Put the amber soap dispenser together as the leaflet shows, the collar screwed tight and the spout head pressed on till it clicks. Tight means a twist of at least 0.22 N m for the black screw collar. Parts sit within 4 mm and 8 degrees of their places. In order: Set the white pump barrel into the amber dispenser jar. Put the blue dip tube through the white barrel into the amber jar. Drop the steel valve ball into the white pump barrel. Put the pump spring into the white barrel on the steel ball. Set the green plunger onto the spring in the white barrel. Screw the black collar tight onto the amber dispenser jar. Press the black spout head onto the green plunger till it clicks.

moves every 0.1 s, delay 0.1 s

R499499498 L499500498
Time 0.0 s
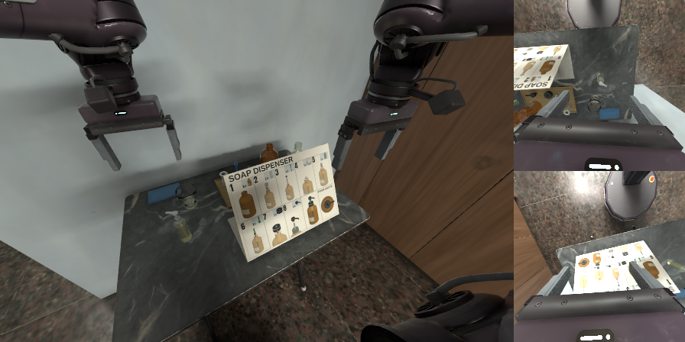C539 R556554328500600500405500468110e590490259 L441553327500600500405500468110e429489250

R499496498 L499497498
R500490499e498490502 L500490499e502492502
R500482499e499482502 L500481499e501483502
R499476498e498478502 L499476498e502479502
R499475498e497478502 L499476498e504480502
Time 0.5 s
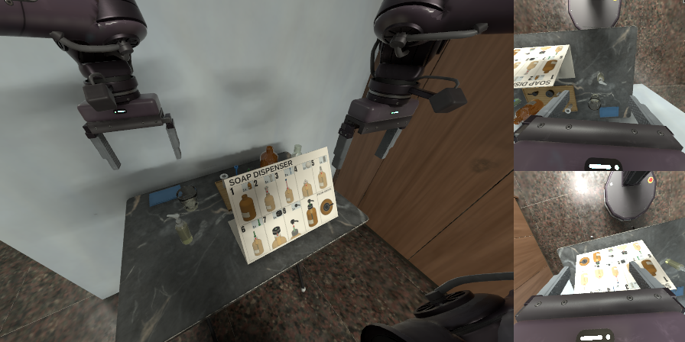C539 R556553328500600500405500468110e589490259 L441552327500600500405500468110e430490249

R499478499e498479502 L499479498e502481502
R499485499e502482504 L499485498e496482503
R500493498e503490504 L500493499e496490503
L500499499
hold
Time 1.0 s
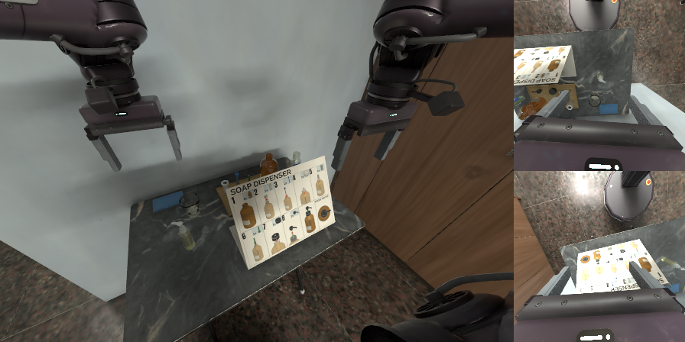C539 R556554328500600500405500468110e590490259 L441553327500600500405500469110e429489250

R499498499
hold
hold
hold
R500499498500500501500
R501499497501500503500
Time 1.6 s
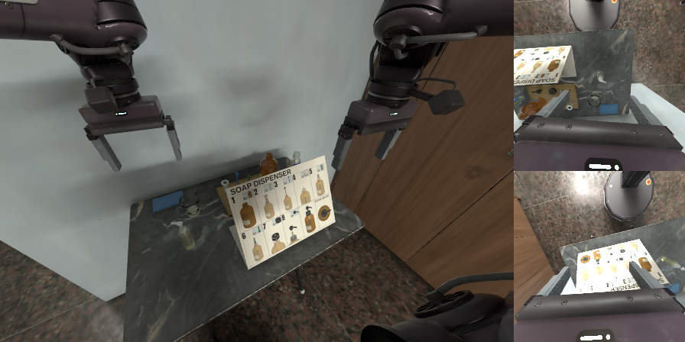C539 R556554328500600500405500468110e590490259 L441553327500600500405500468110e429489250

R502498497501500504500
R502498497501499505500
R502498497501499507500
R502499496501499509500
R501499496501498510500
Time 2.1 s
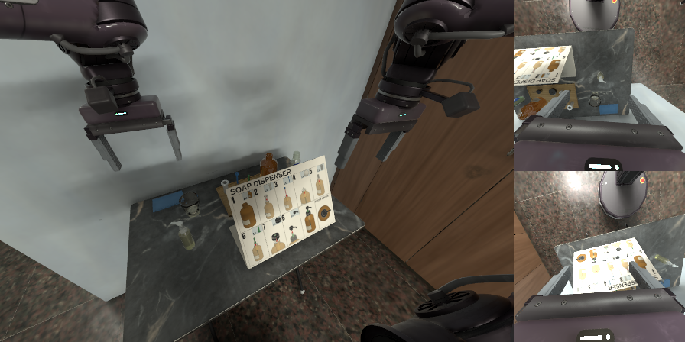C539 R557554327491600501406492467110e596493257 L441553327500600500405500468110e429489250

R500499496501497511500
R499499495502496512500
R497499495502496513500
R495500495502495514500
R492500495502493515500
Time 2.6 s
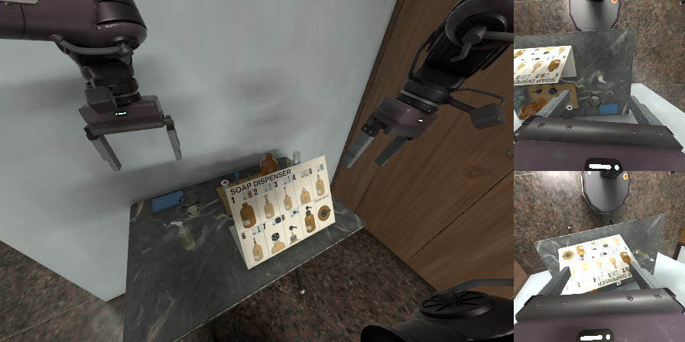C539 R557554325469595503412472462110e608504254 L441553327500600500405500468110e429489250

R489499495503491516500e522535507
R486499495503490517500e521539510
R483498495504489517500e518540513
R479497495505487517500e515541515
R476497494506485517500e510541520
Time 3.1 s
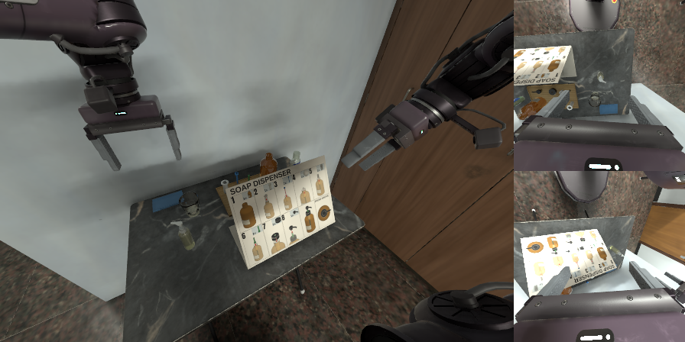C539 R551553323441581500432450446110e619524257 L441553327500600500405500468110e429489250

R473497495507482517500e506540525
R471497497509480517500e501539530
R469498499511478517500e497536534
R466500501513476517500
R464502501515476516500e486526537
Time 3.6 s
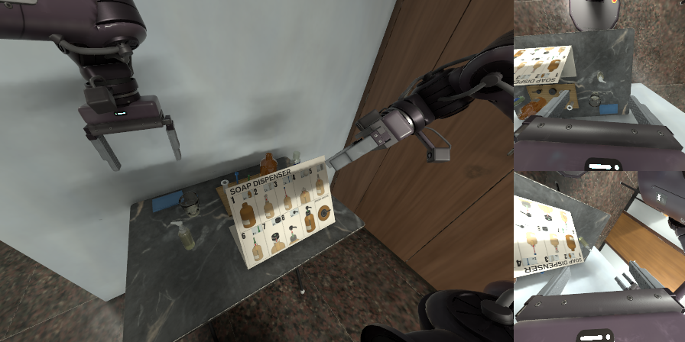C539 R536552323420559485475445420110e622546272 L441553327500600500405500468110e429489250

R462505501517476514500e483518536
R460505499518476512500e479510538
R458505497519476511500e476505540
R457507495519476510500e473499538
R457508493519476508500e471491536
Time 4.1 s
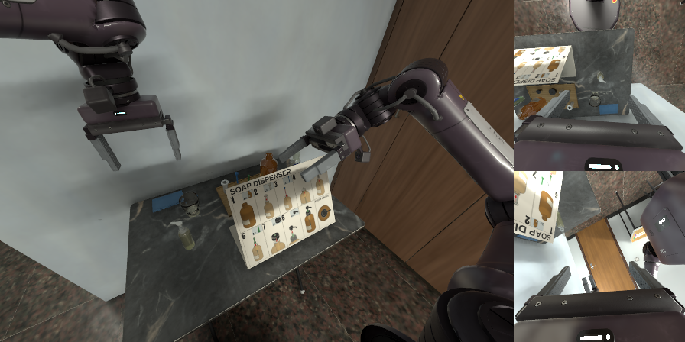C539 R515555323419546463528474407110e612555292 L441553327500600500405500468110e429488249

R458509491520476507500e469486532 Le502501503
R461510489521477506500e468482528
R464512488521477504500e468476525
R467515489521478502500e466470520
R472516492521479501500e466467515
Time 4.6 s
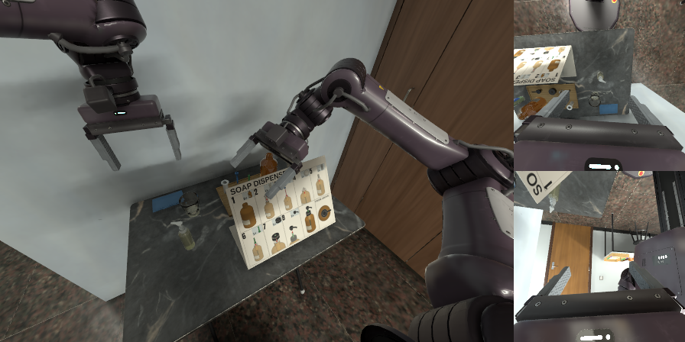C539 R493561319435555447568513428110e595546309 L441553327500600500405500468110e429488249

R477517495521479499500e467468512
R482517498521480498500e467465507
R487517502521481497500e469464502
R493515506520482496500e471464497
R497513510519483495500e472465494
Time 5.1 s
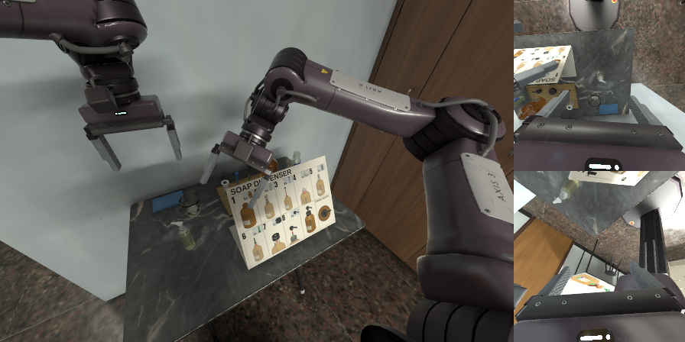C539 R482570318457576452590531470110e578528314 L442553327500600500405500468110e430488249

R501511513518485495500e474467491
R504508516517486494500e476469488
R508504518517487494500e477471486
R510501520516488493500e479473485
R511498520514490493500e480476486
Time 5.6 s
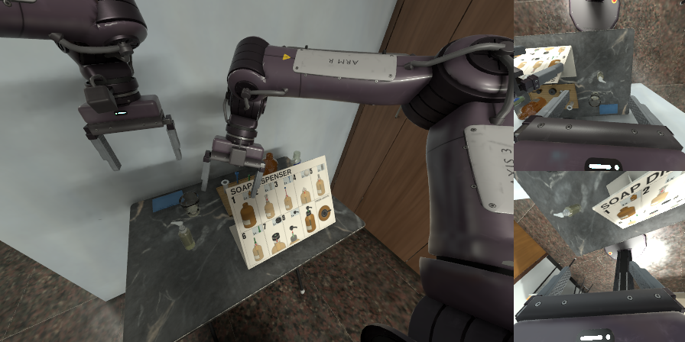C539 R483576327478593471597525508110e565509308 L442553327500600500405500468110e430488249

R511496519512491494500e483480486
R512494518511492494500e485483486
R512493517510494494500e486485486
R511493515509495495500e488487488
R509493512508496496500
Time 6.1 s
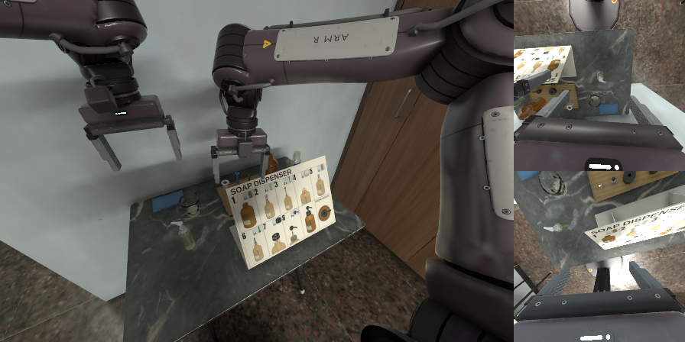C539 R489574338494599490596509528110e557498300 L442553327500600500405500468110e430488249

R507493509506496496500
R506495506504497497500
R503497503
R502498500
hold
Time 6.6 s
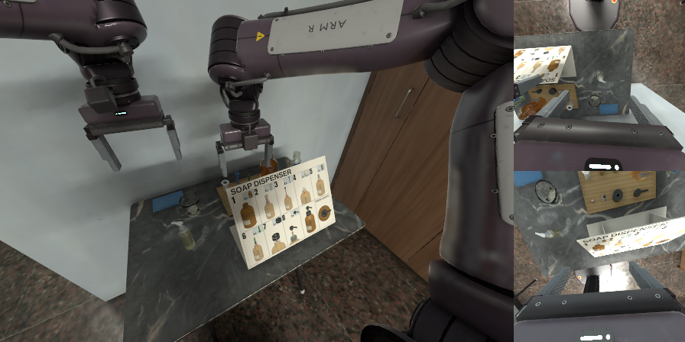C539 R493571343500600500594500534110e555495297 L442553327500600500405500468110e430488249

hold
hold
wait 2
R500499497
hold
hold
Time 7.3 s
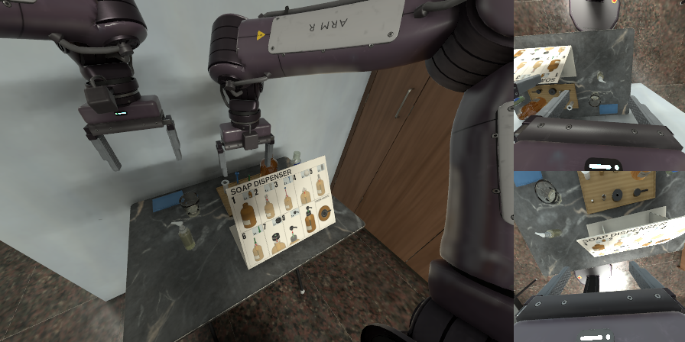C539 R493571343500600499594501534110e555495296 L442553327500600500405500468110e430488249

hold
B501499500
B506495502
B514487505
B523478509
R502502504500500500500 B531471511
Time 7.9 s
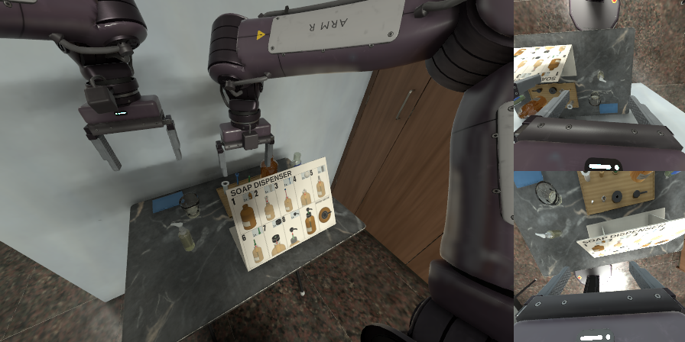C538 R493570343500600500594500534110e556495298 L442553327500600500405500468110e430489251

B537466513
B542461515
B545458517
R501498497 B546458517
B545458517
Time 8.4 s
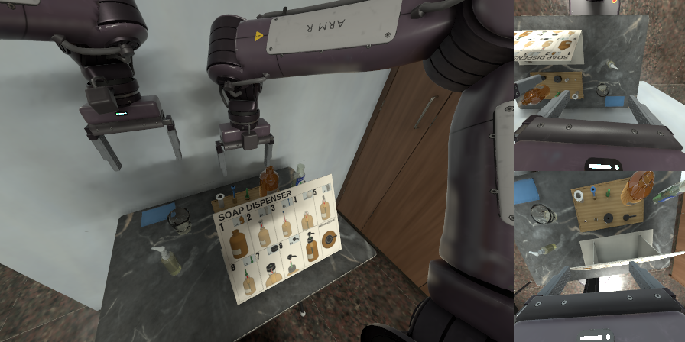C539 R493571343500600500594500534110e554495296 L441553327500600500405500468110e430489249

B543460516
B539464514
B534469512
L498499496 B527475510
B519483507
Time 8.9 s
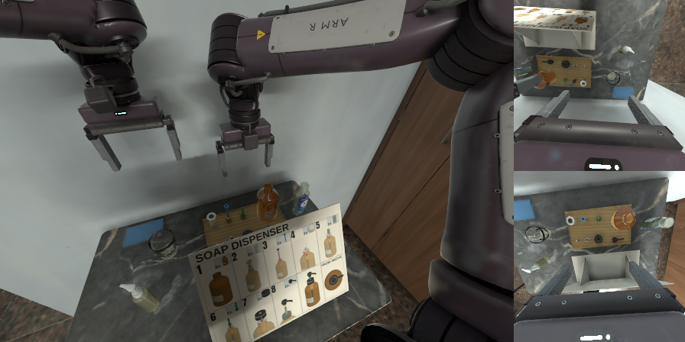C539 R493571342500600500594500534110e555495295 L442553326500600500405499468110e429488248

B510491504
hold
hold
hold
hold
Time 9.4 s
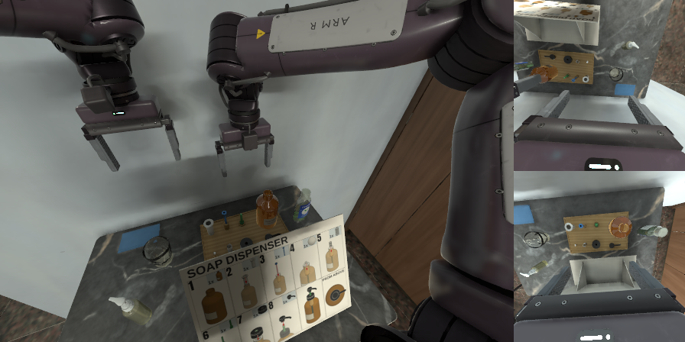C539 R493570342500600500594500534110e555494296 L441553326500600500405500468110e429488248

hold
hold
hold
hold
hold
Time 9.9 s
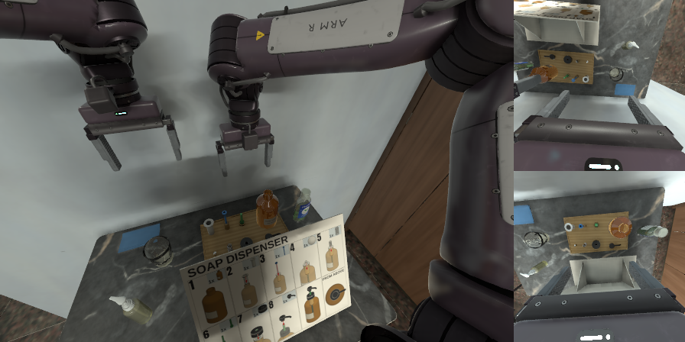C539 R493571343500600500594500534110e555495296 L442553327500600500405500468110e430488249

hold
R491512501500498500497 L489507497502504501500
R482526502500495500488 L476514495505509501500
R474536503500490500500 L466519494508514501500
R469541503500487500477 L463521494511519501500
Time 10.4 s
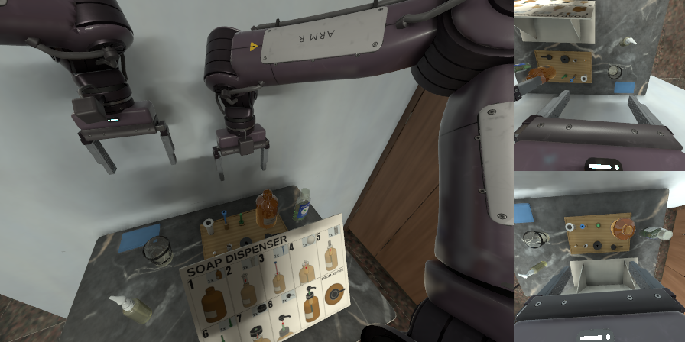C539 R489576344500600500593500537109e551497299 L436556326499600503403500475110e422489247

R468543503501484500500 L467519494512521501500e450517477
R469543503501481500488 L472517494512522501500e449525479
R470544503500480501500 L475516495512522500500e451531479
R471544504500480501489e467530513 L476515496512521498500e454536478
R471544505501481500500e466534512 L477515496512521497500e458540478
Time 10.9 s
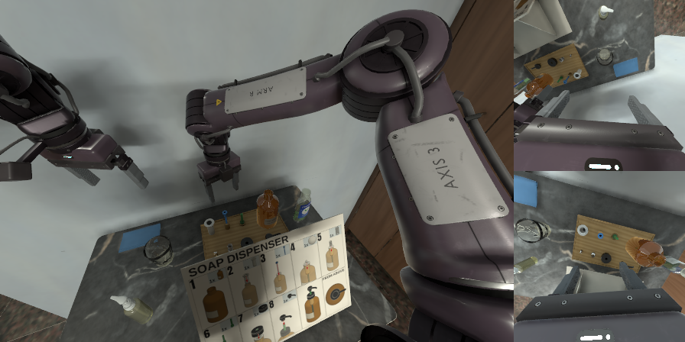C539 R473600346500600499577500564074e537508307 L420567324504597525401500514110e395500233

R471544504501482501493e466537510 L477515495512521497500e465540476
R473543504500484501500e468540508 L477516494512521496500e471541477
R476541503500487501500e470543505 L476517494511522495500e476540479
R481533502501492501500e476538503 L474519494510521494500e482538483
R488524501501496500500e483530501 L473521492508518494500e488531486
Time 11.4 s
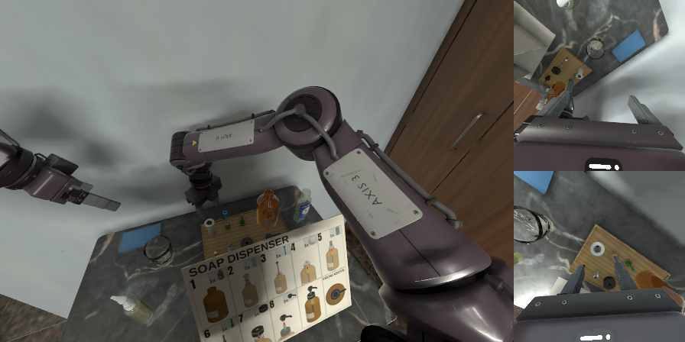C539 R457624349500600499552500585056e520528312 L406576322525588540415500553110e377522219

R496511501501498500500 L479518493506513496500e493520492
R501503500500499500497 L486514495504508498500e496513498
R503499499500500501497 L495507497e498507502
R502499499500500501497 L500501499500501500500
R502499499500500500497
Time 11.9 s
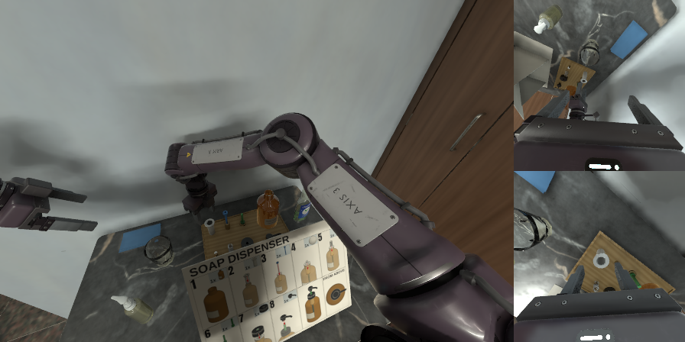C539 R454631350500600500548500587056e517535313 L396585319540582542428500570110e373534214

L501500499
R501499499
hold
R502499499
hold
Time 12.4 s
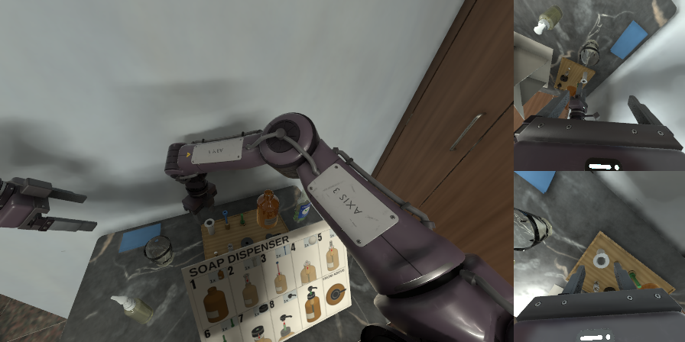C539 R454631350500600500548500588053e516535313 L396585319540582541428500570110e372534214

hold
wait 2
R503499499 L502498499
R503499500 L503498498
R503499500
hold
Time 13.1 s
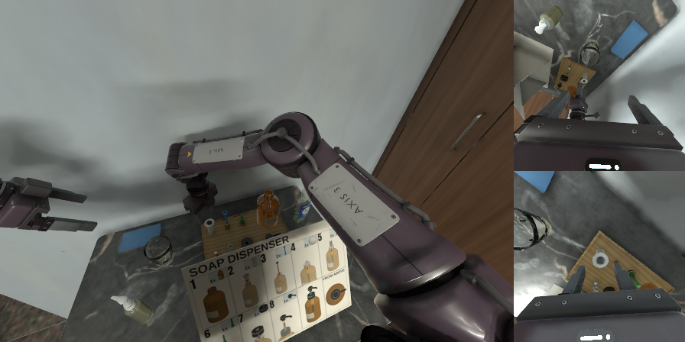C539 R454631350500600500548500587053e516535313 L396585319540582541428500570110e372534214

hold
hold
R502512500
R502524500e496524503
R502527500
R503521500
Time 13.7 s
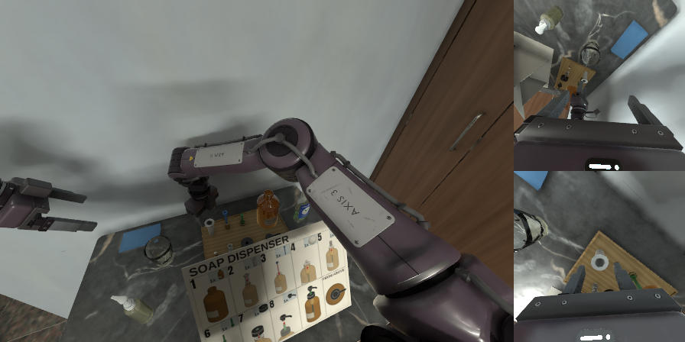C539 R454637350500600500548500588053e516540314 L396585319540582541428500570110e372534214

R501511499
hold
R502499499
R502499499500500500481
hold
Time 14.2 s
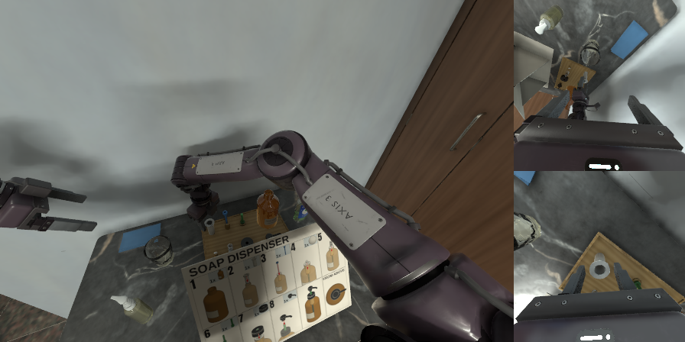C539 R454642350500600500548500587053e515544314 L396585319540582541428500570110e372534214

hold
hold
hold
hold
hold
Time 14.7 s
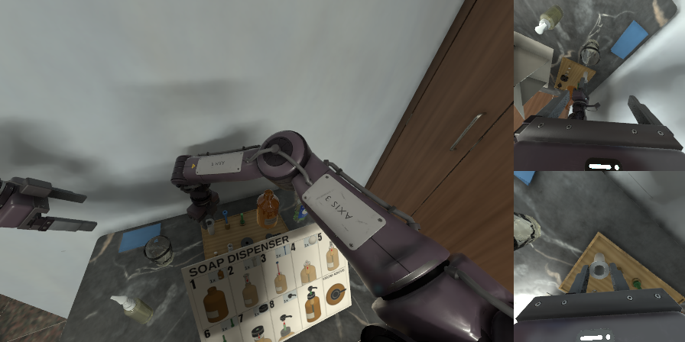C539 R454642350500600500548500588038e515544314 L396585319540582541428500570110e372534214

hold
R502486499500500500496
R502470499
R502458499
R503452499
R511452501
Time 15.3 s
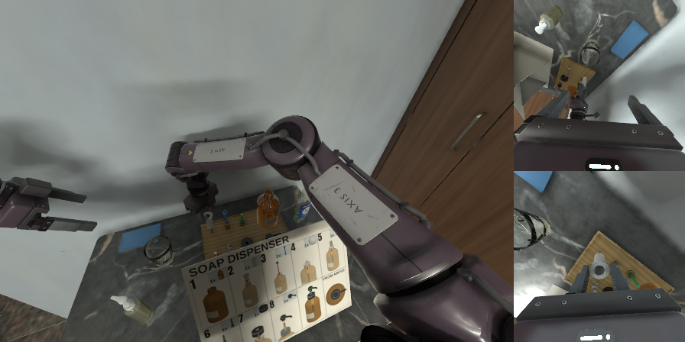C539 R454629350500600500548500588038e517537314 L396585319540582541428500570110e372534214

R521456503
R530462506 L502499500
R538466509
R542471510
R545474510
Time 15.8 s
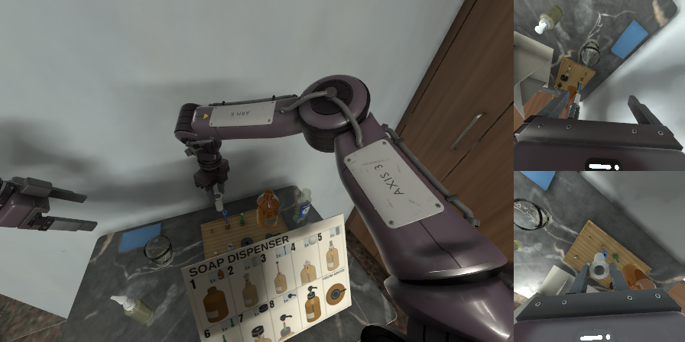C539 R469607354500600500548500588038e530522314 L396585319540582541428500570110e372534214

R546477510
R547480511500501500500
R548483512
R549486512
R548491511
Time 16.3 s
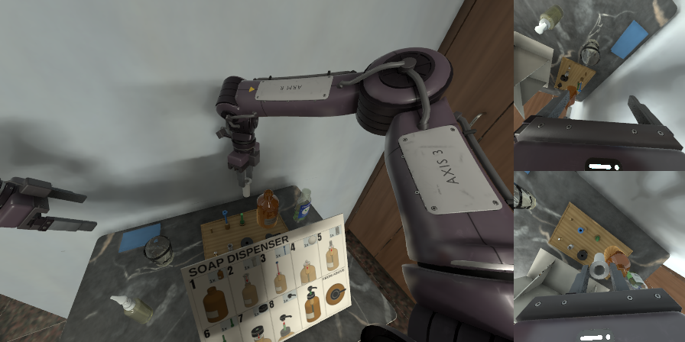C539 R494596360500600500549500587038e550514314 L396585319540582541428500570110e372534214

R544497510
R533505507
R520509504
R510507501
R503502500
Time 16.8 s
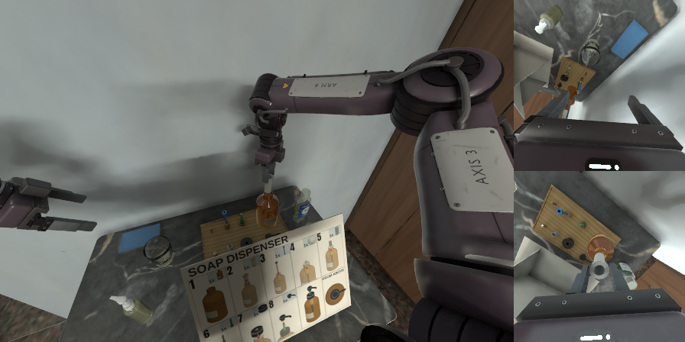C539 R511597364500600500549500587038e564514312 L395585319540582541428500570110e372534214

hold
hold
hold
hold
R502504500
R502509500
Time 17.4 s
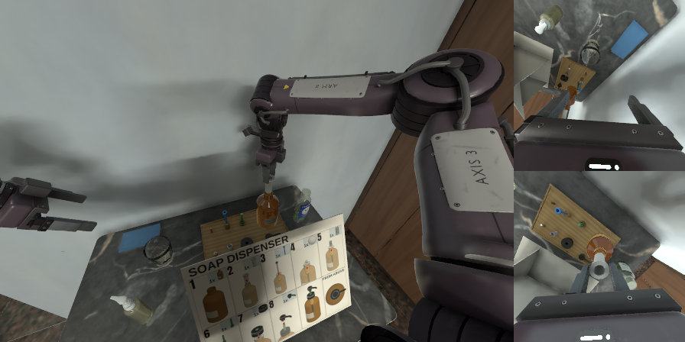C539 R511597365500600500549500587038e564515312 L396585319540582541428500570110e372534214

R502509500
R501507500e496501501
hold
R501500499
hold
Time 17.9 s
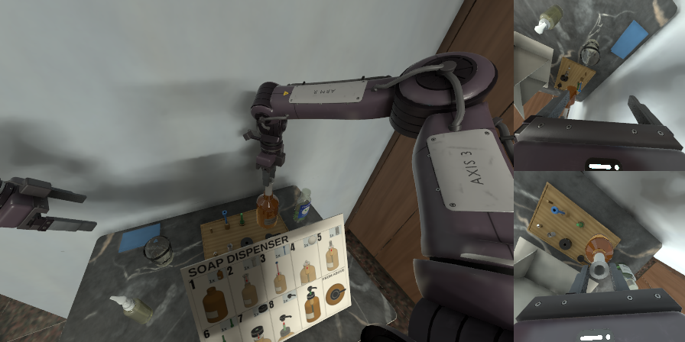C539 R511601365500600500549500587038e564515313 L396585319540582541428500570110e372534214

hold
R501509499
R501518499
R502524499
R502525499
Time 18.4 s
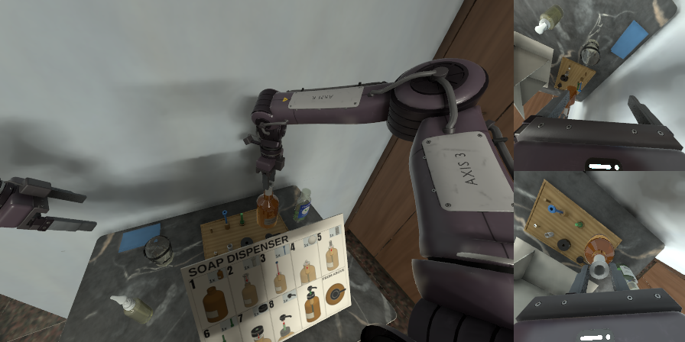C539 R511606365500600500549500587038e564517314 L396585319540582541428500570110e372534214

R501521499
R501514499501500500517
R501506499
hold
R501500499
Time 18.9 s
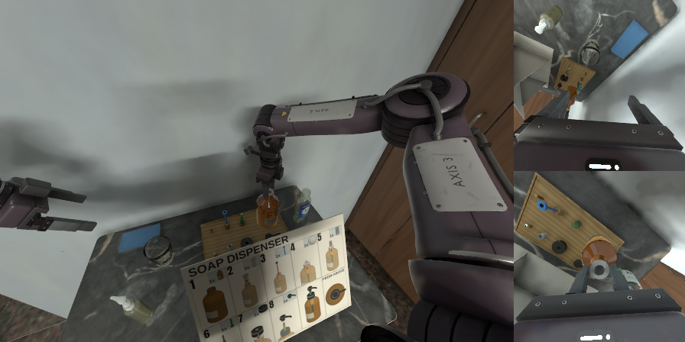C539 R511615365501600500549499587038e564522316 L396585319540582541428500570110e372534214

hold
hold
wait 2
R499489499
R495481498500500501496
R484484495
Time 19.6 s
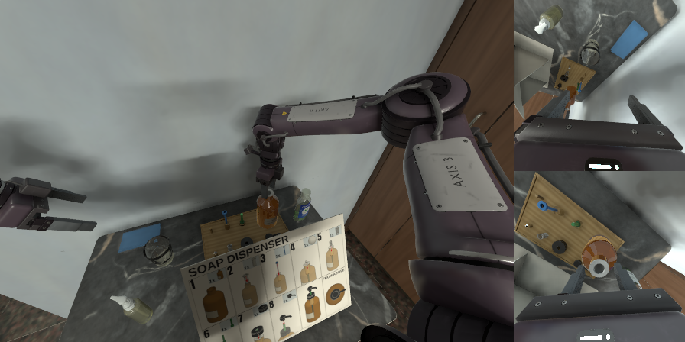C539 R511613365500600500549499587055e564521316 L396585319540582541428500570110e372534214

R472494492500500500491
R460505490
R455514488499500500494
R454519488
R456521488500500500495
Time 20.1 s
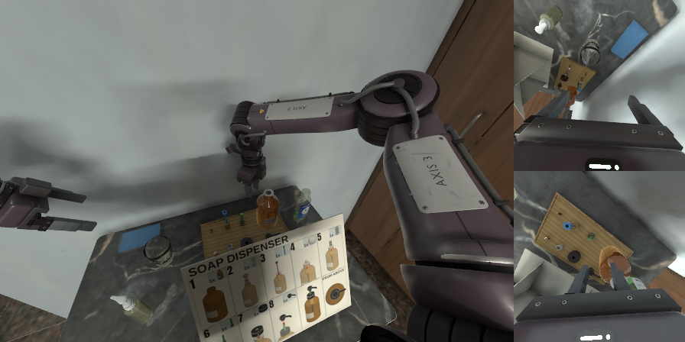C539 R494612361500600500549500587040e552522317 L396585319540582541428500570110e372534214

R459522488
R463522490
R472519492
R482515495
R492508497
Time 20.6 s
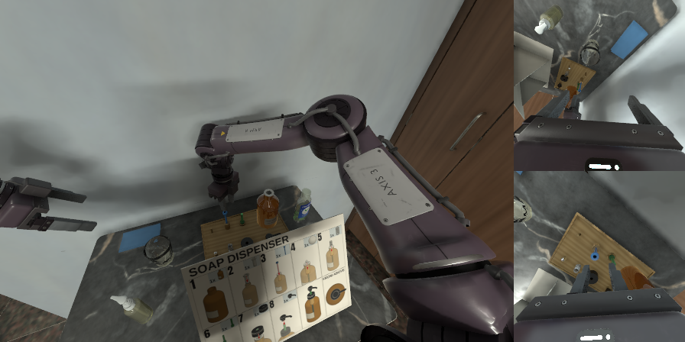C539 R472624356500600500549500587035e534531318 L396585319540582541428500570110e372534214

hold
hold
hold
R501507500
R501514500
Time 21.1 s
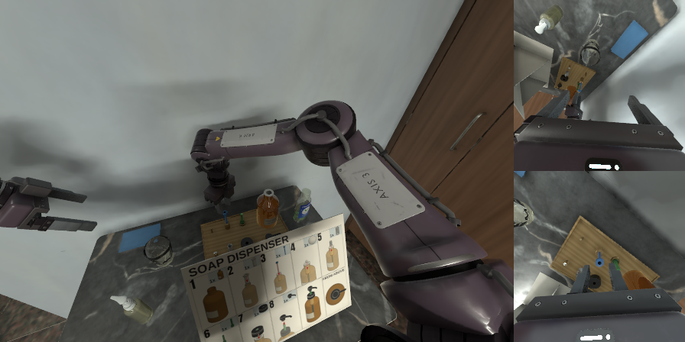C539 R470627355500600500549500587035e531532318 L396585319540582541428500570110e372534214

R502516499
R502513499
R502507499
hold
hold
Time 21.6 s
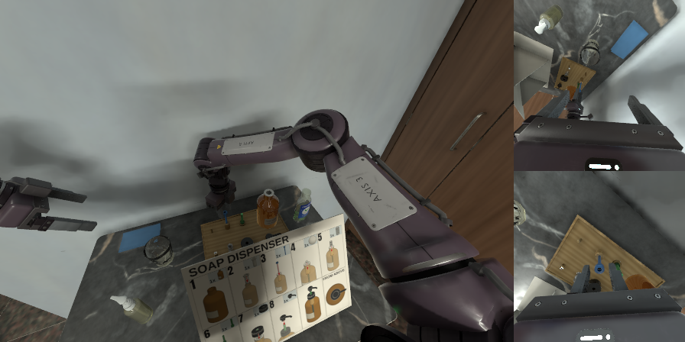C539 R470634356500600500549500587035e530536319 L396585319540582541428500570110e372534214

R501499499500500500481
hold
hold
hold
hold
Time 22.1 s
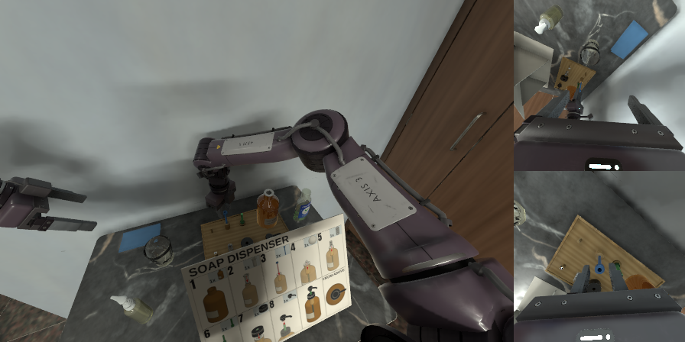C539 R470634356500600500549500587034e530536319 L396585319540582541428500570110e372534214

hold
hold
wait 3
R502486499
R502471499
R501460499e500477493
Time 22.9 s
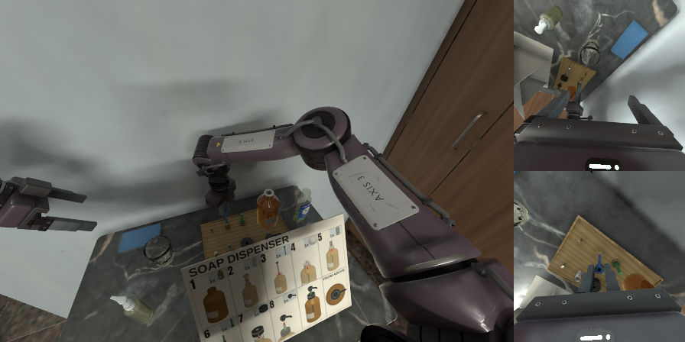C539 R470629356500600500549500587018e531535319 L396585319540582541428500570110e372534214

R502456499
R509456501
R518459503
R528462505
R536464507
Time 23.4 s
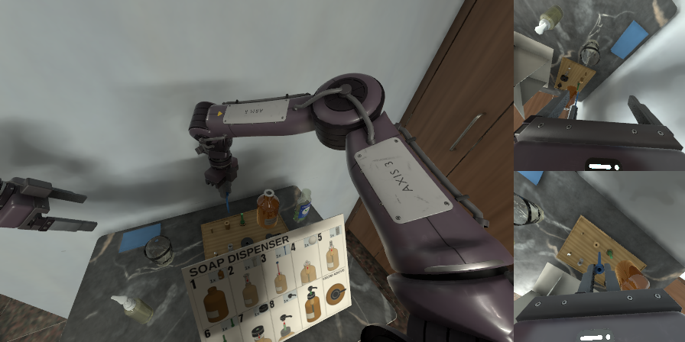C539 R475607357500600500549500587018e535522316 L396585319540582541428500570110e372534214

R540467508
R541469508500500500500e524480490
R542472508e522479487
R544475508e522483489
R543482508
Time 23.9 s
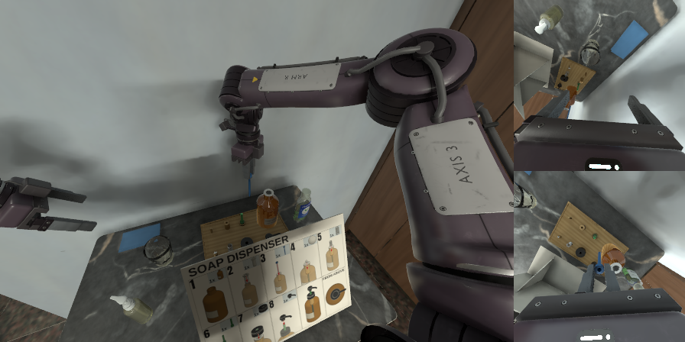C539 R496590362500600500549500587018e551510311 L396585319540582541428500570110e372534214

R539489508
R529499506
R517507503
R508507500
R503502499
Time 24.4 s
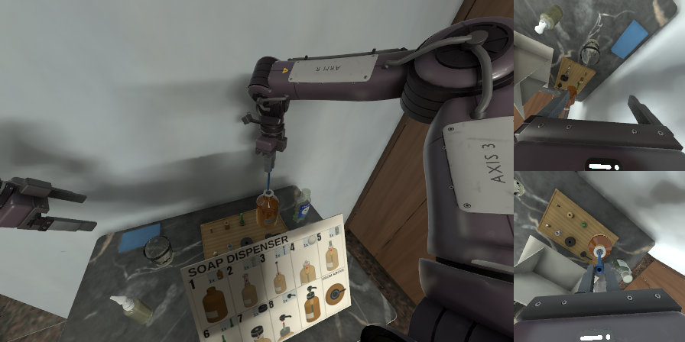C539 R511588365500600500549500587018e561508308 L395585319540582541428500570110e372534214

hold
hold
R501507499
R501516499
R501525499
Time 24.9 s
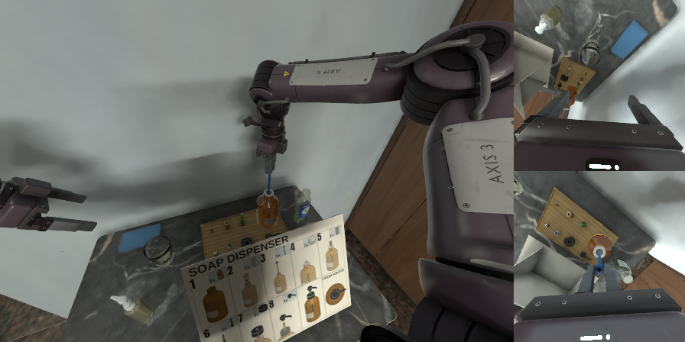C539 R511590365500600500549500587018e562508309 L396585319540582541428500570110e372534214

R501532500
R502535500
R502534499
R501529499
R501522499e501518509
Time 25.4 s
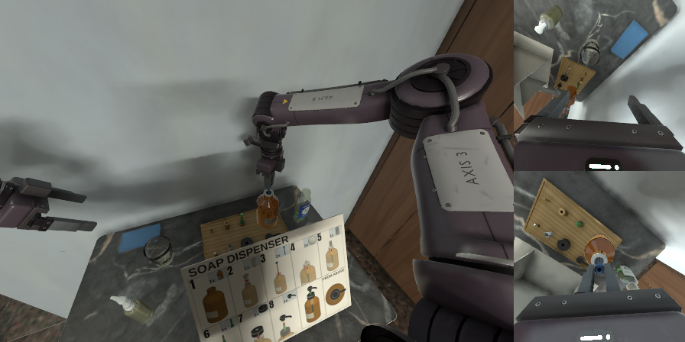C539 R512608365500600500549500587018e564516313 L396585319540582541428500570110e372534214

R501515498
R502510499500500500516
R501504499
hold
hold
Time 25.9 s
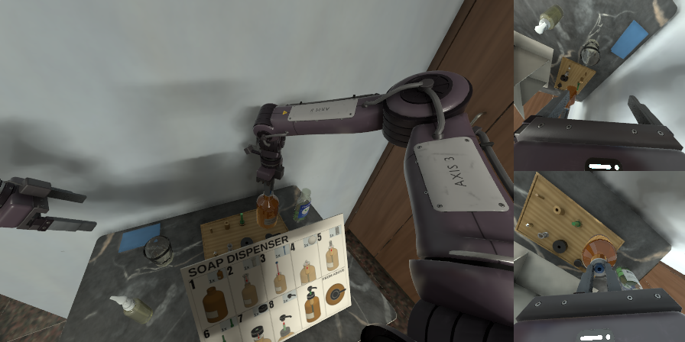C539 R511614365500600500549500587028e565521316 L396585319540582541428500570110e372534214

hold
hold
hold
hold
R500488498
R496478495
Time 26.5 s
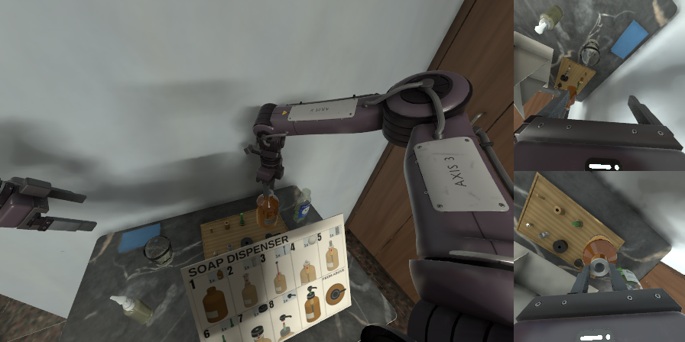C539 R512614364500600500549500587034e565521316 L396585319540582541428500570110e372534214

R486483487
R477496479
R469509474
R465520470500500500497
R464527469
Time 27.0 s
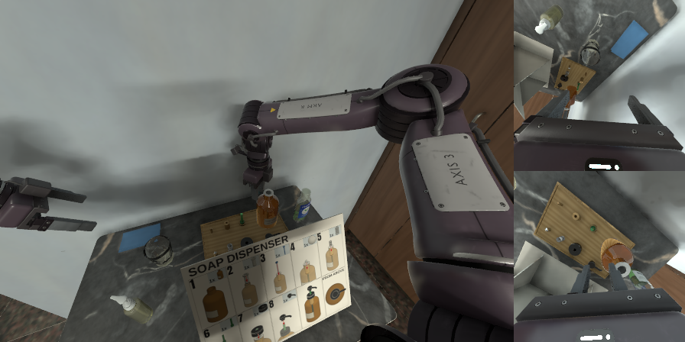C539 R499611355501600500549500587034e561519316 L396585319540582541428500570110e372534214

R465529470500500501496
R465530471
R467531472
R467533472e466516503
R468533473e464518501
